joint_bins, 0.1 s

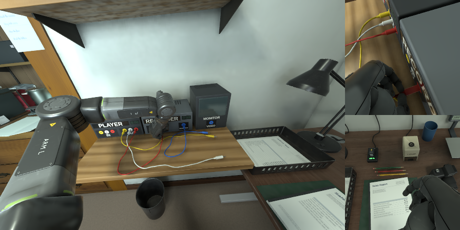R joints 138 63 -97 120 -89 101 -34, 458 -280 162, 38 42 -82, 18 -91 -38, 50, tips 15 2 125, 15 91 125, 7 43 74, -10 40 66, -21 39 60. L joints 131 56 -120 105 -98 95 2, 521 375 32, 54 -3 -84, 53 -76 38, 0, tips 17 -38 105, 19 -55 107, 7 -43 68, -10 -41 60, -21 -40 54. Torso joints 180. Base. Head 33 22. Camera 156 49 407, 71 50 -50, 53 -84 -9

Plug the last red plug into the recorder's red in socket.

128 128 128 128 128 128 128 132 128 128 128 128 128 128 128 128 128 128 128 128 128 128 128 129 129 129 130 129 130 129 19 128 129 128 128 127 128 128 128 128 128 128 128 128 128 129 128 128 128 128 128 128
